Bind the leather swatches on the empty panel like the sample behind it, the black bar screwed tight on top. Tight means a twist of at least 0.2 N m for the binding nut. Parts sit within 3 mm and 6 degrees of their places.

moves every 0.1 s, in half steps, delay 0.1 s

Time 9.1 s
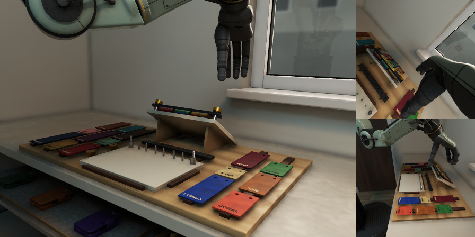C511 R532505438500600500533500594115t519487648i527625649m505626650r484626645e452478377

hold
Rm500498500
Ri497500500m500477498r500488501
Ri495500500m501448482r500451492
Ri493500499m502435455r502430465
Rm502453450r503440438
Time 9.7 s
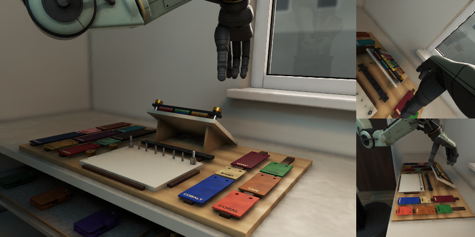C511 R532505438500600500533500594099t519487648i524624649m506586640r483593643e452478377

Rm502479464r504472444
Rm501495485r501494469
Rm501498492
Ri500501500m500500494
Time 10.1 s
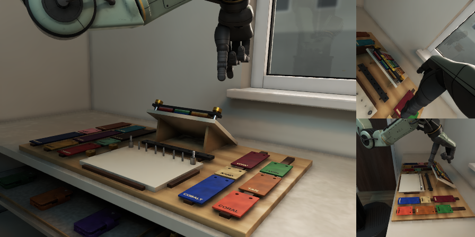C511 R532505438500600500533500594080t520487647i520621650m508552595r487549581e452478377

R495502503t500503501i500497500
R485504508t500507501i500494500
R471508517t500510501i500491500
R459512525t500511500i500490500
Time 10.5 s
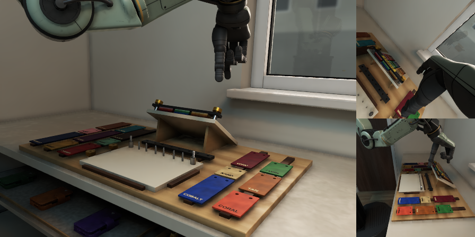C511 R529506439500600500533500594073t520492649i520616650m508552590r486548580e451478377

R447518533501508501500t500510500i500490500
R436522539504518501500t500510500i500489498
R430522540507526501500t500510500i500489492
R433520540509532502500t500510495i500492491
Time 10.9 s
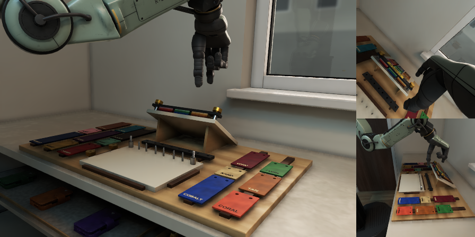C511 R517510447499600502542498591053t520505649i520601649m508552590r486548580e441484378

R437520538509536502500t500511488i500496491
R441520536509536502500t501508492i499500500
R445518535509536502500t501508502i501491497m500500498r500500498
R448518532509536502500t500498503i501498497m501500500r500500499
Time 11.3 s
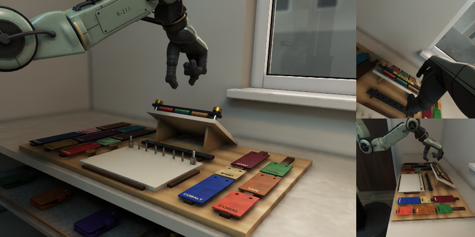C511 R503514455499600509565494576037t520518640i520596641m508552590r486548580e426491377

R451516529509534502500t500500494m500500501
R452516527507534504500t500506494i500499502m500500499r500500499
R452516527507536504500t500516493i501488500m500499496r500500497
R454516528509536502500t500499498i500502499m500500501r500500501
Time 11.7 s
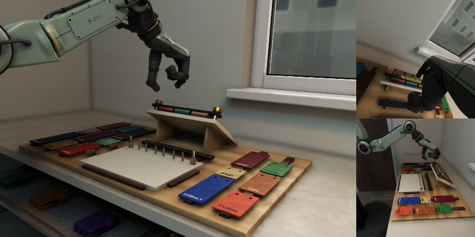C511 R493518462500599515583491555031t521522638i521591639m508553589r486548579e415495375

R455516527509534502500t500498499i500501498m500500501r500500501
R455514527509534502500t500501500i500498499m500501498r500501498
R455514527509536502500t500495499i500504499m500500501r500500501
R456514528507536504500
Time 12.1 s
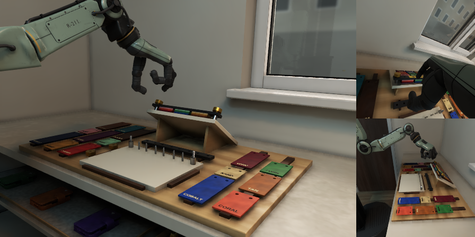C511 R483521468504598521595490530025t520525636i521587637m508553587r486549577e408496375

R456516528507536504500t499493500i499507500
R454514528509536502500t499497500
R454516528509534502500t500499500
R454516528507534504500
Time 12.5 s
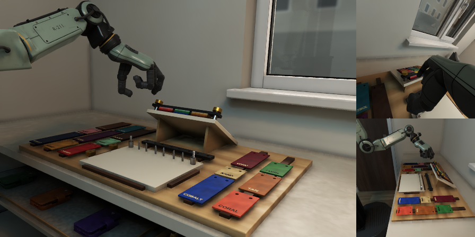C511 R473524475508596526600491502035t520518636i520594637m508552590r486548580e405496378

R457520531507536504500
R463526536509536502500
R468536539507536504500
R476542543507534504500
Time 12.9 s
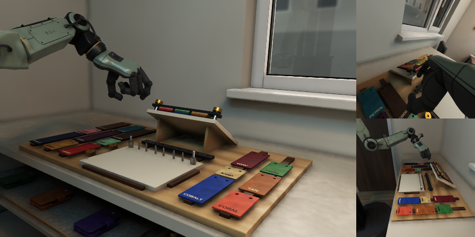C511 R464529482514595529597493475036t521518635i520594637m508552590r486548580e403494386

R483546544507534504500
R486548543507532504500
R490548542506528502500
R492544536506522502500
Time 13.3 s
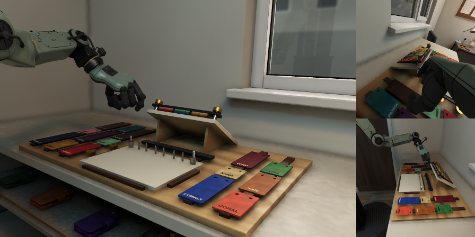C511 R461540492520594529587497451036t521518635i520594637m508552590r486548580e403488400

R496542531506518502500
R499542526504516501500
R512538508501510501500
R524536491
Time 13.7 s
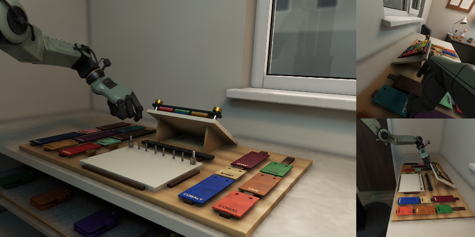C511 R460549498523593530579500439036t521518635i520594637m508552590r486548580e404479413

R523530486
R515520489
R505514494
R500508500
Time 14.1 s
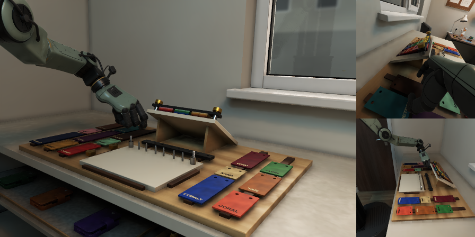C511 R464555496523593530579500439036t521518635i520594637m508552590r486548580e407478414

hold
R500500500
hold
hold
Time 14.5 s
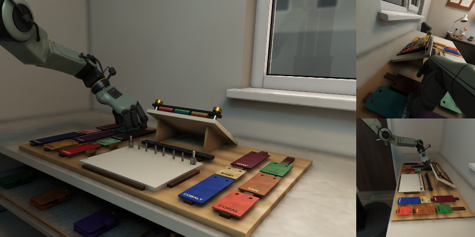C511 R464556496523593530579500439036t521518635i520594637m508552590r486548580e407478415

hold
R501510496
R501518493
R501518493
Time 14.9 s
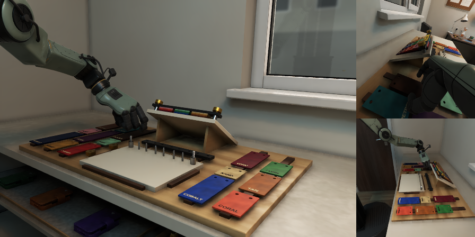C511 R465558495523593529579500439036t521518635i520594637m508552590r486548580e407478414

R500514497
R500512500
R499510501
R500508500
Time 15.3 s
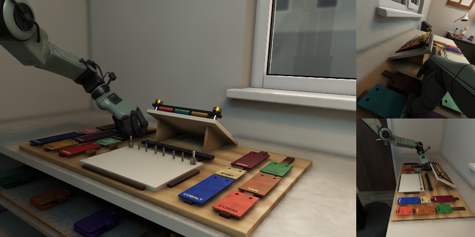C511 R465561494523593529579500439036t521518635i520594637m508552590r486548580e407478415

R500506500
R500504500500498500500
R500504500
hold
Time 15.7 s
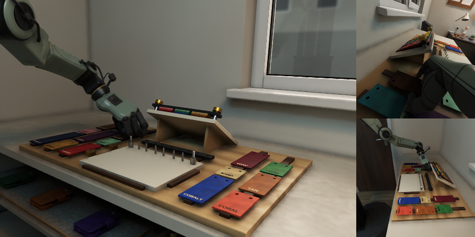C511 R465561495522593530580500440035t521519635i520594637m508552590r486548580e407477416

Rt500502497i501498497
Rt501505493i502495493
Rt501505494
Rt501504497i501496497
Rt499499503i499500501m500500499
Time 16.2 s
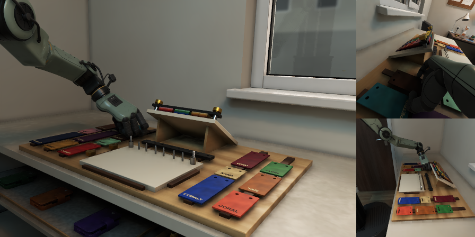C511 R465562495522593530580500440029t522523629i522590631m508552590r486548580e407477416

Rt499501503i500498501m500500497r500500497
Rm500499496r500500496
Rt500503499i500497499m500500496
Rm500500496r500500496
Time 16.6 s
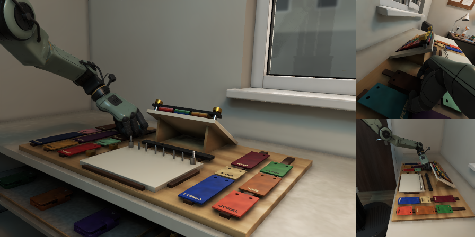C511 R465562495523593530580500440028t521523632i522589632m508552587r486548577e407477416

Rm500500496
Rm500500496r500500497
Rm500500496r500501497
Rm500500497r500501497
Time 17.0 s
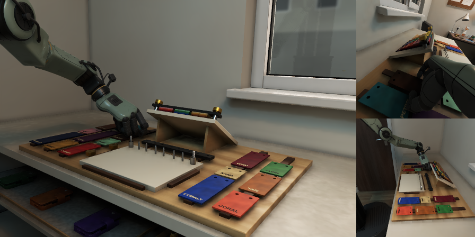C511 R465562495522593530580500440028t521523631i522589631m508552582r487548573e407477416

Rm500501497
Rr500501498
hold
R500500500
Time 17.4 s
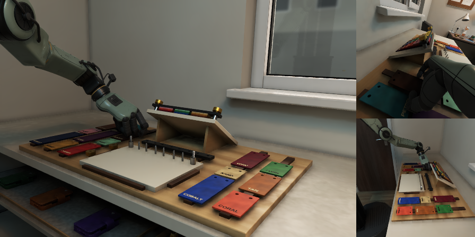C511 R465562495522593530580500440028t521523631i522589631m508553578r486550570e407477416

R500494500
R499486499
R494476492
R486466482
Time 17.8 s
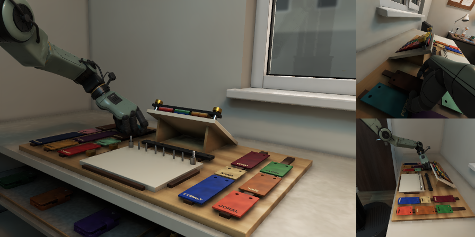C511 R464560494522593530580500440028t521523631i522589631m508553578r486550569e407478415

R481464467
R479464457
R485470439
R498480418
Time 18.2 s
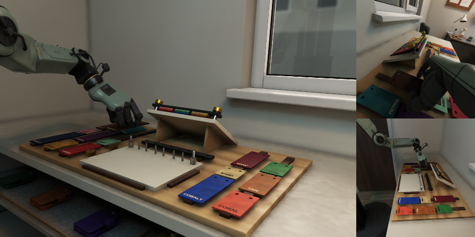C511 R460552487522593530580500440028t521523631i522589631m508553578r486550569e403486403

R511492403
R516498397
R519500397
R519502400
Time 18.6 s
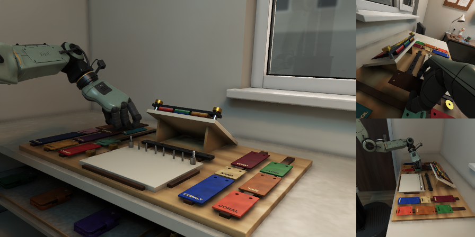C511 R462550465522593530580501440028t521523631i522589631m508553578r486550569e401495383

R518502404
R517500411
R514500424
R510502437
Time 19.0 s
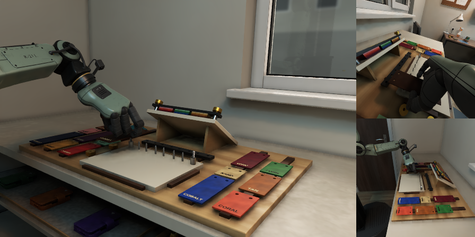C511 R466550445522593530580501440028t521523631i522589631m508553578r486550569e397499364

R508502451
R506502466
R504504480
R504504490
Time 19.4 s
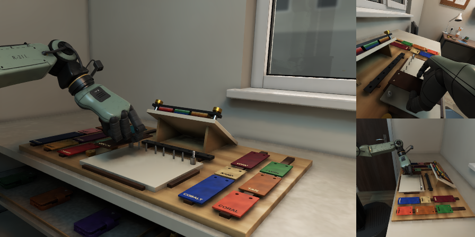C511 R468550435522593530580500440028t521523631i522589631m508553578r486550569e394500355

R501502496
hold
R500500500
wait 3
R497504503
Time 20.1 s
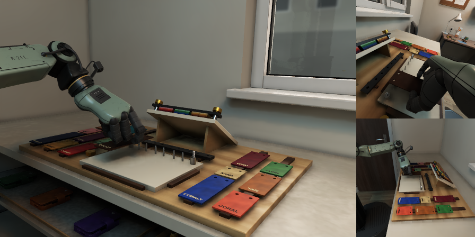C511 R468551434522593530580500440028t521523631i522589631m508553578r486550569e393500354

R495510503
R496510502
R497508500
R500508500
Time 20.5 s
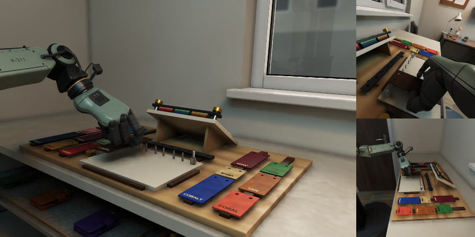C511 R467552435523593530580500440028t521523631i522589631m508553578r486550569e393500354

R500510500
R500512500
R500512500
R500512500
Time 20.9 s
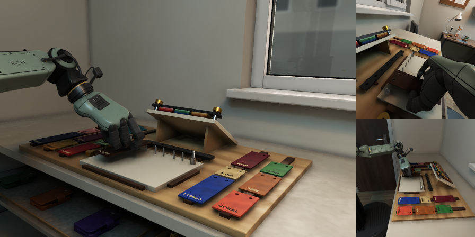C511 R467555435522593530580500440028t521523631i522589631m508553578r486550569e393500354

R500512500
R500512500
R500512500
R500512500
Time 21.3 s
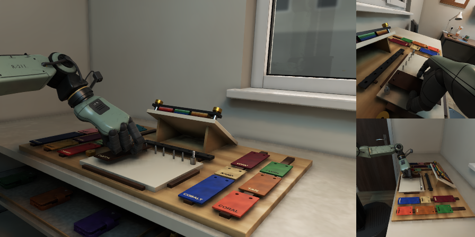C511 R467558435522593530580500440028t521523631i522589631m508553578r486550569e393500354

R500512500
hold
hold
hold
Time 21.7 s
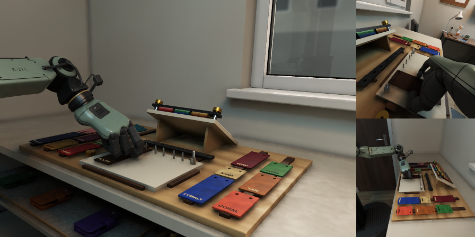C511 R467560435523593530580500440028t521523631i522589631m508553578r486550569e394500354

R500496500t500501500i500499500
R500494500t499500500i500499500
Rt500499501i500501501
Rt499499502i500501502
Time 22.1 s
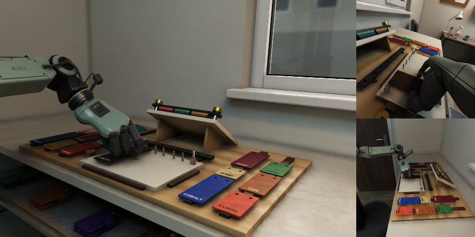C511 R467559435522593530580500440029t521523631i522589631m508553578r486550569e394500354

Ri499502503m500500501r500500501
Rt500499501m500499505r500499505
R500498500t499498502i499502502m500500507r500499507
R500488500t498497502i499503502m500500507r500499507
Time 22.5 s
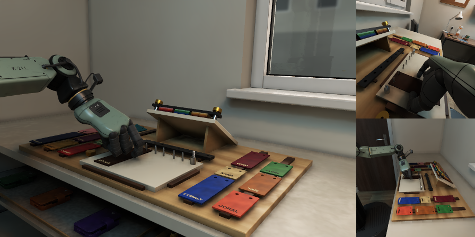C511 R467559435522593530580500440031t521522633i521591635m508552581r486549572e394500354

R499478501t498497502m500500506r500499505
R494466510t500498501m500500504r500499503
R484460524m500500503r500500502
R473470546t502500500
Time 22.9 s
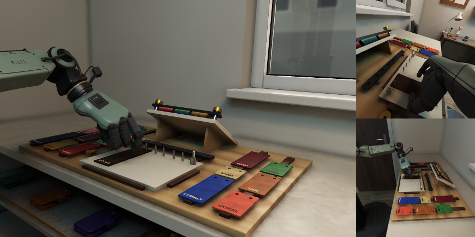C511 R466553436523593530580500440035t519519635i520594636m508552588r487548579e394500355

R462484565t501500500
R454494579
R450500584
R447500587
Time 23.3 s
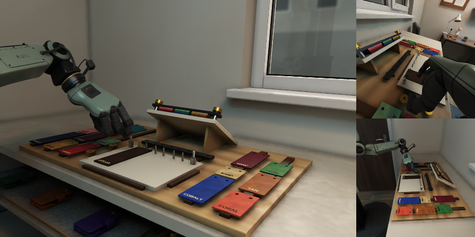C511 R457550451523593530580500440035t521519635i520594636m508552589r486549579e396499364

R447500587
R447500587
R449500585
R453500581
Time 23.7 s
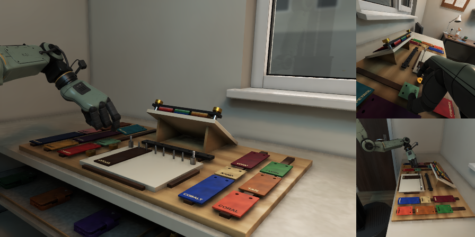C511 R446550470523593530580499439035t521519635i520594636m508552589r486549579e396496381

R459502571
R468512554
R476522540
R486526522
